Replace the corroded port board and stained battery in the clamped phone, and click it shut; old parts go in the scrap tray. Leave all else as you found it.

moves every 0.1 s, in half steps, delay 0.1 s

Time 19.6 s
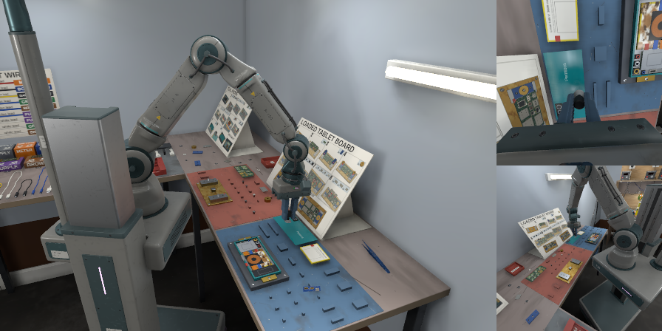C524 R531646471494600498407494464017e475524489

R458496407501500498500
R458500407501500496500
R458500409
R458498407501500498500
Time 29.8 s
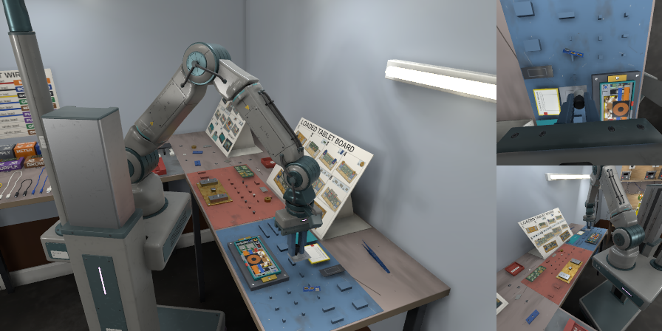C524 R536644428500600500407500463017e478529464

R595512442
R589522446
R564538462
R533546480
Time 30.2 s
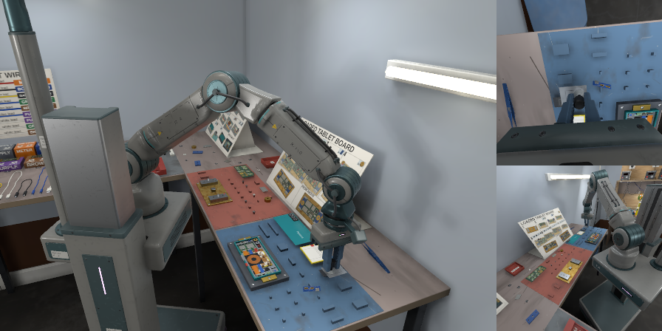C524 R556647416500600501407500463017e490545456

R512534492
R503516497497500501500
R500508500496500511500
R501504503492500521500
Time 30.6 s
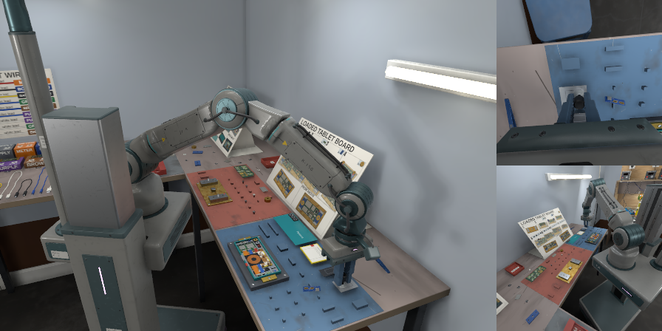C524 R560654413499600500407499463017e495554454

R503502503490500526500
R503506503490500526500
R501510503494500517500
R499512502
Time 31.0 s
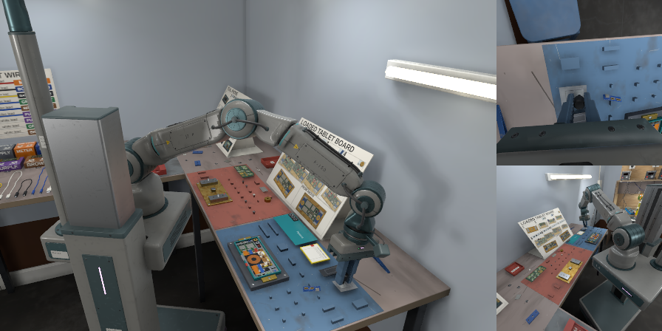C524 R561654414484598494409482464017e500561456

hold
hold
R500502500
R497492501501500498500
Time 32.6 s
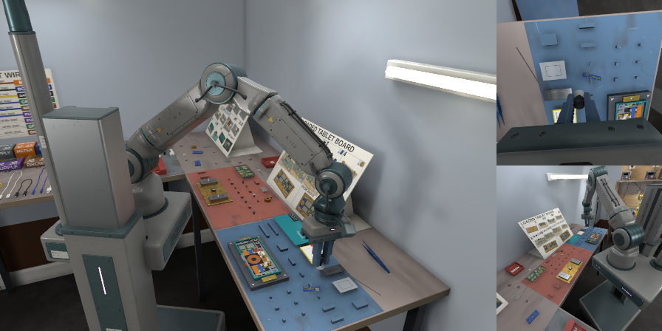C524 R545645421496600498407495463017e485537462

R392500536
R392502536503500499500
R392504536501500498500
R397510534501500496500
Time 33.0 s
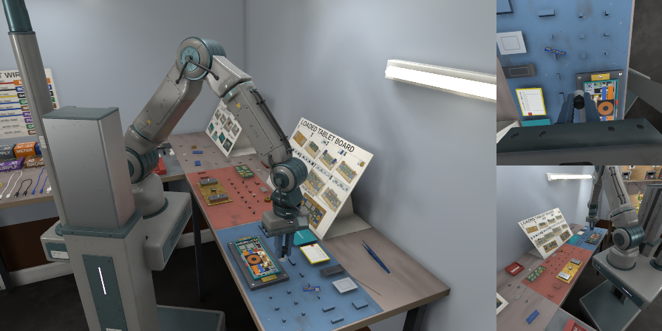C524 R521645429498600499407498463017e471523465

R422522524
R453530516
R479526509
R493516502500500500500
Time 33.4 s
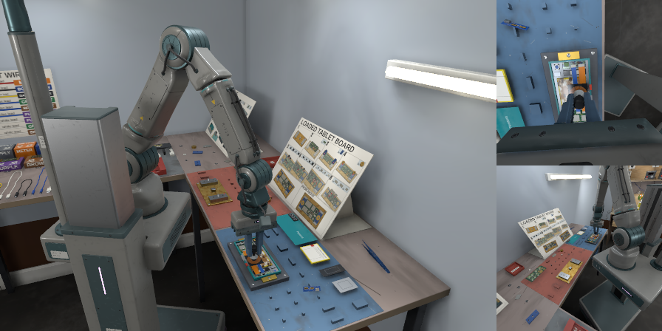C524 R505649434500600500407500463017e464518465

R498508499
R500506500
hold
hold
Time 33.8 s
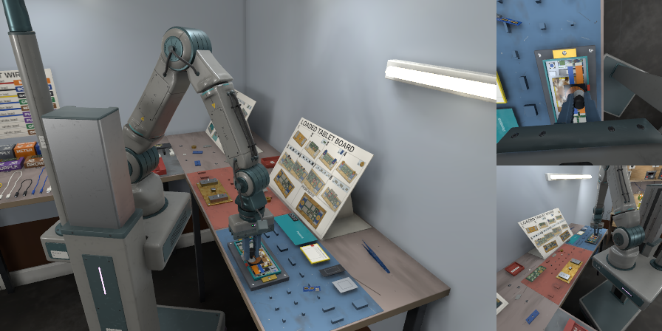C524 R504651434500600500407500463017e465519464

R500500500
R500496500
R500494500
R500490500
R502488501
R502484501
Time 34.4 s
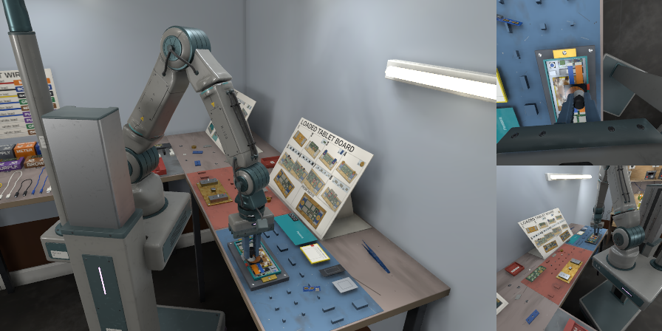C524 R504650434500600500407500463017e464518465

R507478505
R514476509
R512482509
hold
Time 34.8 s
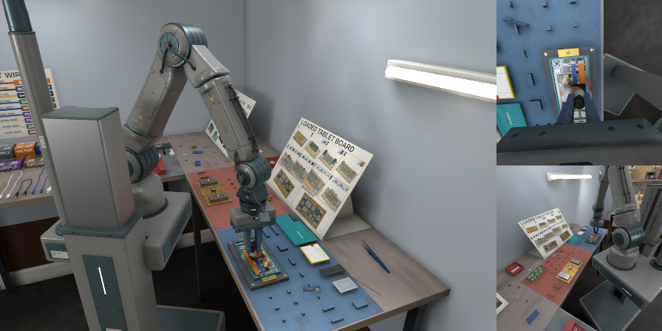C524 R505646435500600500407500463017e462517467

hold
hold
R515500516
R535500532
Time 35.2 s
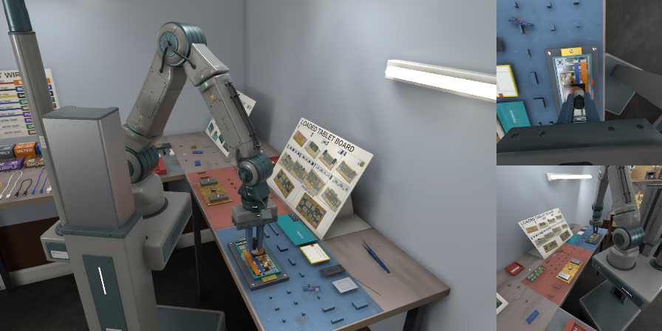C524 R506645436500600500407500463017e461516467

R555504547
R566508553e537518531
R567516555
R561526553
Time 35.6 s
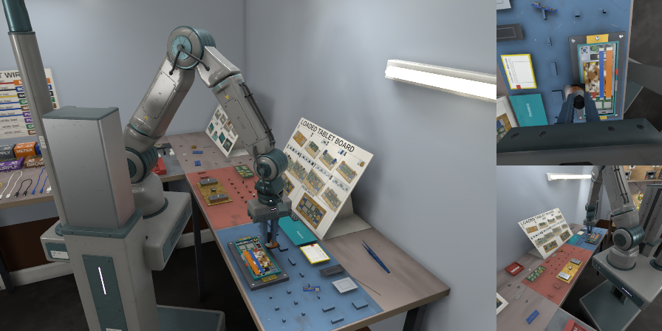C524 R518646446500600500407500463017e467519472

R540536535
R521538517
R507528505
R502514501500500500500
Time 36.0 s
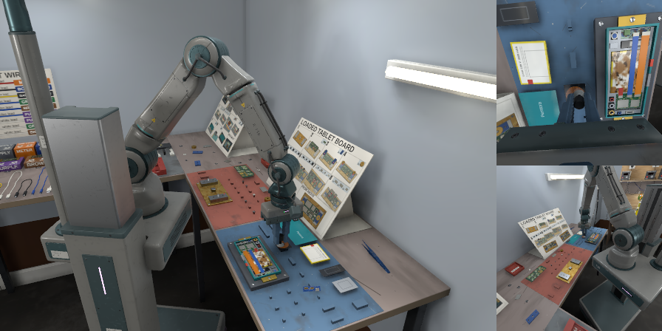C524 R525654453500600500407500463017e476525475

R500506500496500509500
R502504501492500521500
R504504501490500526500
R502506501488500525500
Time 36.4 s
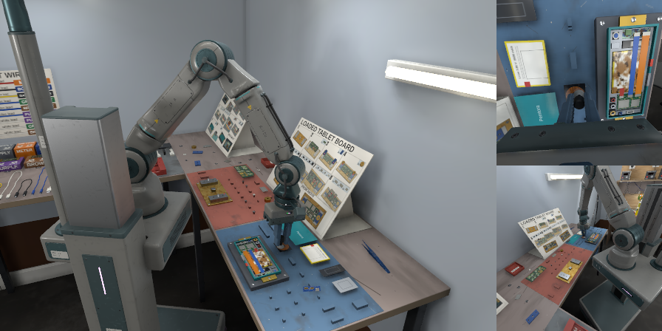C524 R525654453490599496408490463017e479527478

R502510501494500517500
R500514500
hold
hold
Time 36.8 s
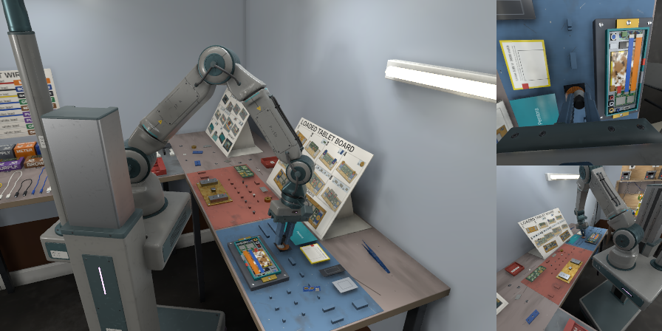C524 R526654453481598493409480464017e483531482

R500504500
R497494501501500498500
R491480512505500487500
R488468521507500475500
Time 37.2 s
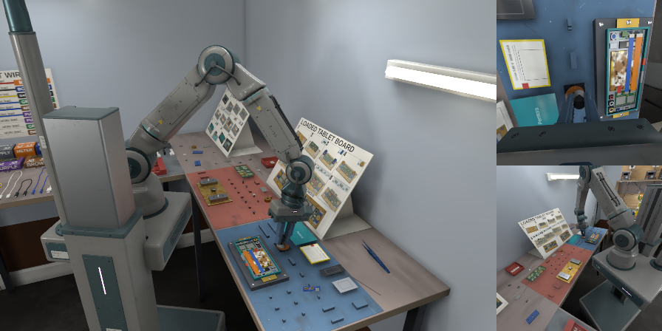C524 R525653454484599494408483463017e480529481

R489474517506500479500
hold
hold
hold
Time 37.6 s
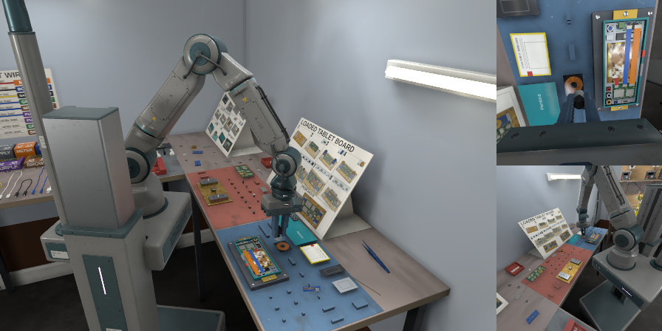C524 R524649456494600497407493463017e474524480

R485486507503500499500
R468476516
R444476528501500496500
R426486538501500496500
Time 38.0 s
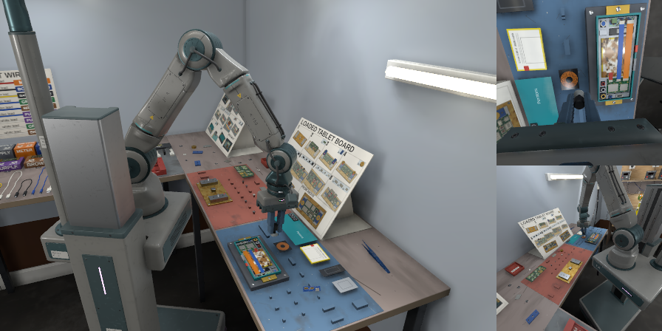C524 R519646458495600498407494463017e471521480

R415496543
R415506543503500497500
R424524537
R437540532503502497500
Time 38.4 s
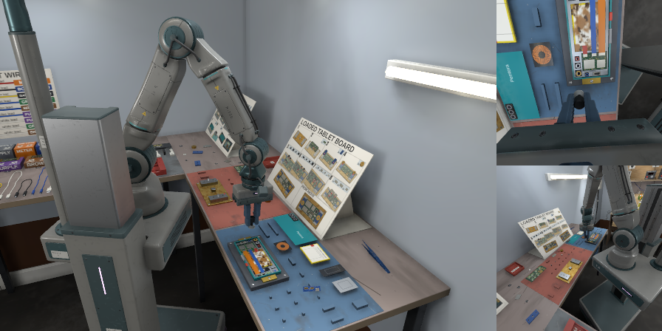C524 R502646467498600499407498463017e459514482

R462548522501500496500
R484544509
R496530500501500498500
R500514500
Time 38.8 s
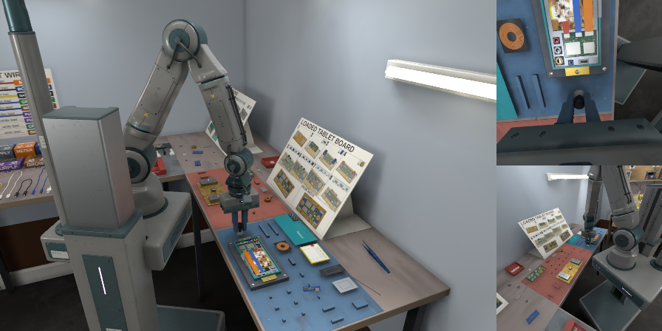C524 R495655470500600500407500463017e461515481

hold
R500500500500500500519
R500500500
hold
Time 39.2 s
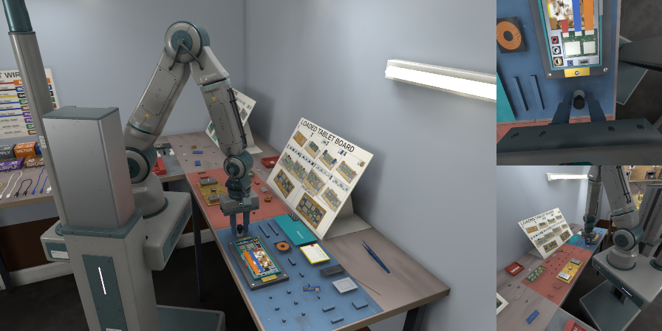C524 R495656470500600500407500463036e463516480

hold
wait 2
R501472496
R503446486
R511450453
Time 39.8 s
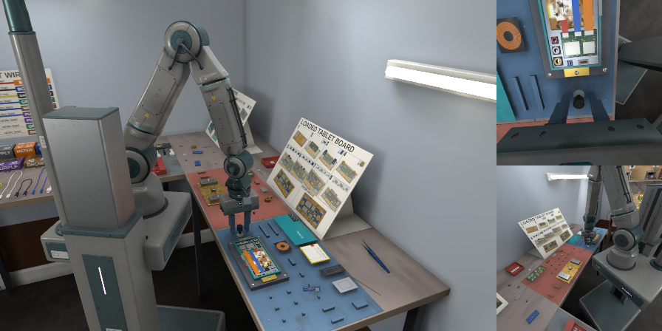C524 R495652470500600500407500463036e457513481

R522474419498500499482e498500478
R527498412e521512472
R521512429
R511520455
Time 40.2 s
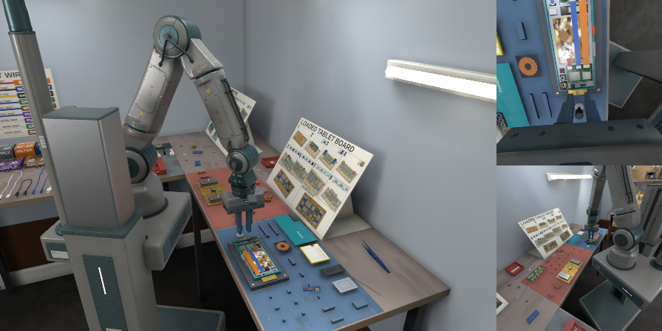C524 R499648456500600500407500463018e458513477

R507522477498500499500
R502514494
hold
hold
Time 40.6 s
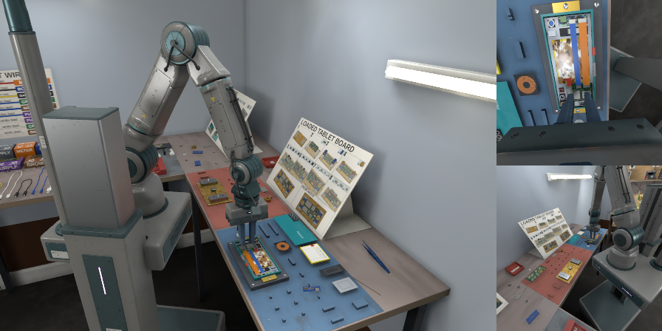C524 R501652450500600499407500463018e462516473

R501508498
R501514496
R501514496
R501510498
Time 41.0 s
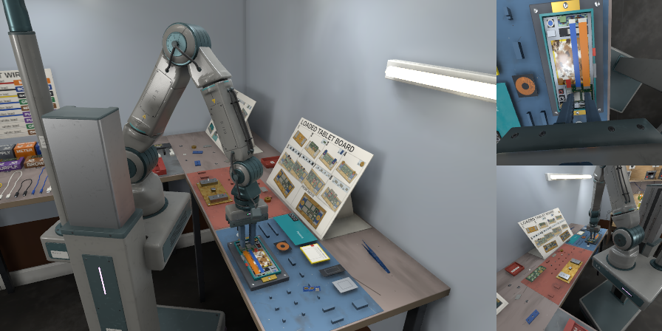C524 R501653450500600499407500463018e464517472

R500506500
R501504498
R502502494
R504502491
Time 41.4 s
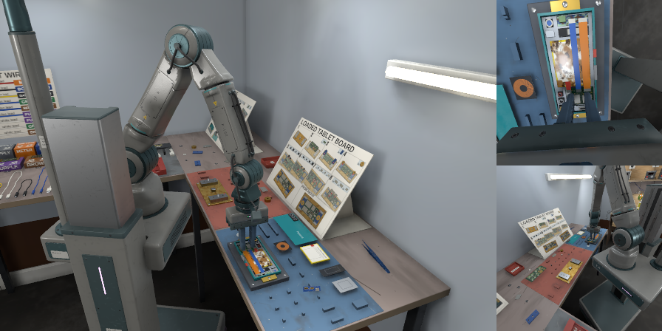C524 R501654449501600499407500463018e465518472

R504502489
R505502487
R506502485498500499500
R505502487
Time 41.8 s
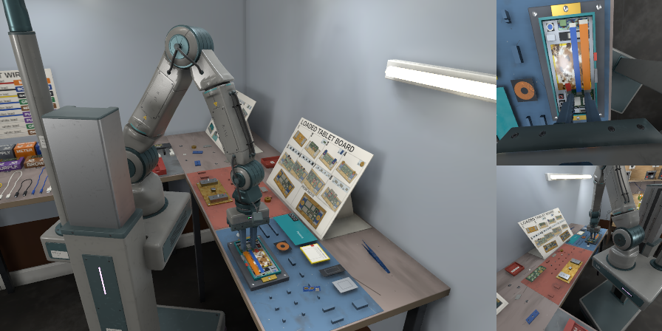C524 R502654448500600499407500463018e465518471

R504502491
hold
hold
R502502494
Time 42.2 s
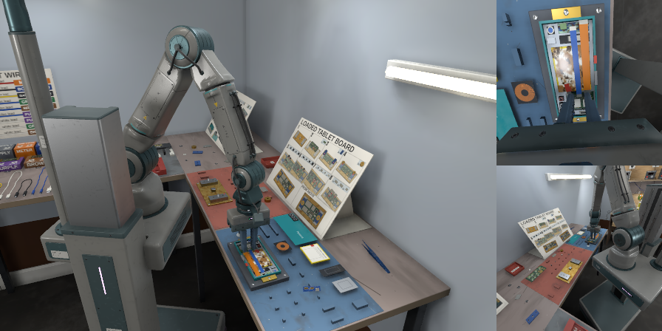C524 R502654447500600500407500463018e466518470

R501502496498500499496
hold
R501502496498500499496
hold
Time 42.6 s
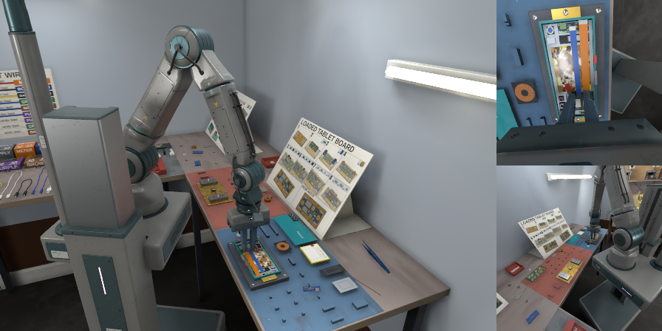C524 R502654447500600500407500463009e466518470

R501502496498500499497
hold
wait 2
R501498498
R500496500
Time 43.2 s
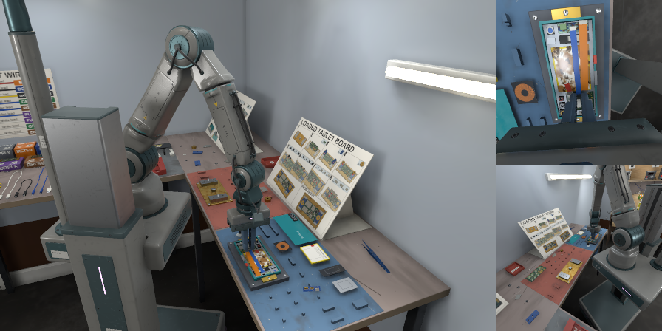C524 R502654447500600499407500463008e466518471

R499492502
R499490502
R500488504
R502484507
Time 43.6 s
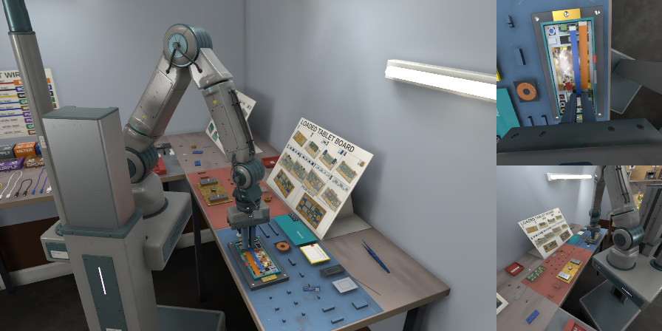C524 R502653448501600499407500464008e464518471

R504478512
R507476515
R507484511
hold
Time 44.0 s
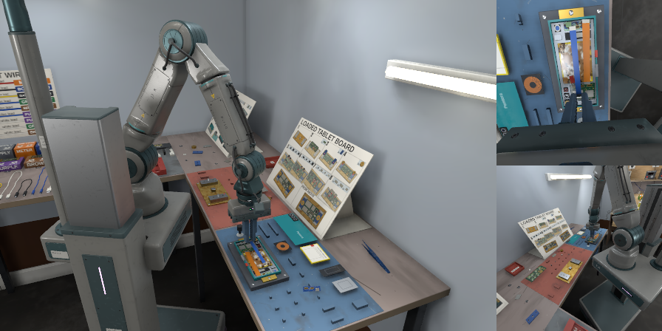C524 R503648450501600499407500463008e461515475

hold
hold
R503498525
R509498550
R512498575
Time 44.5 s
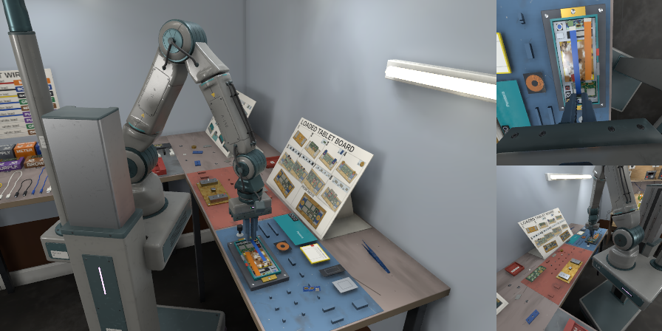C524 R503648452501600499407500464008e461515475

R515500589
R516502598
R516504598
R516516594502500501500
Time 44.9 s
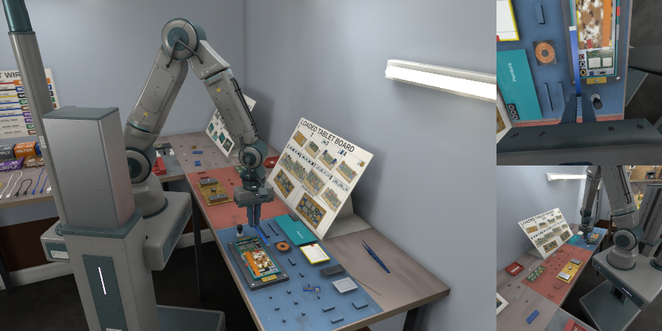C524 R506648470500600498407500463008e460515484

R516528583
R511540556
R503542527
R500530506
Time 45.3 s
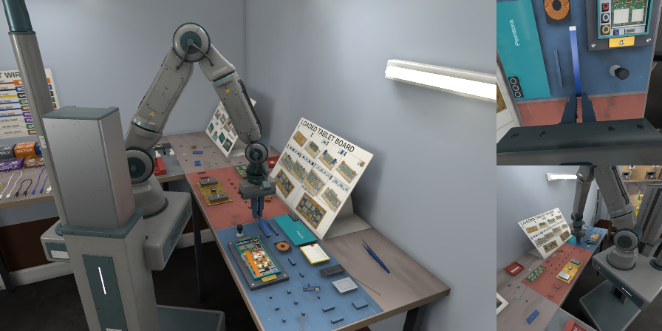C524 R509653487500600499407499463008e465518493

R500514500
hold
R500500500500500500507
hold
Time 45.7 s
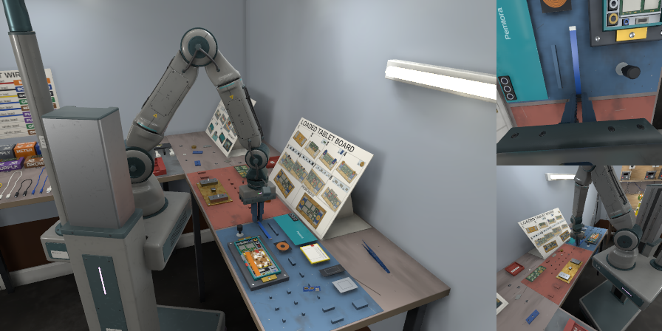C524 R509658488500600499407500463009e469520493

hold
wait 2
R500496500
R499490502
R497480507
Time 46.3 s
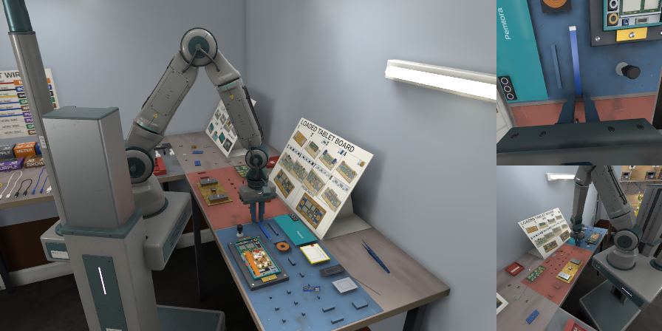C524 R509657488500600499407500463015e468520493

R496474511
R497482507
hold
hold
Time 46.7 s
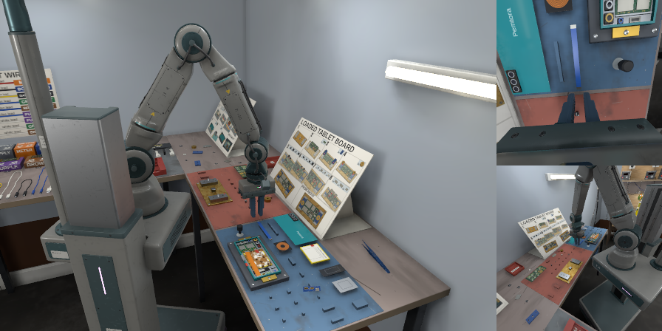C524 R508653490500600499407500463015e464518494

hold
R496484488
R492470469500500500503e473482487
R485472439e473482475
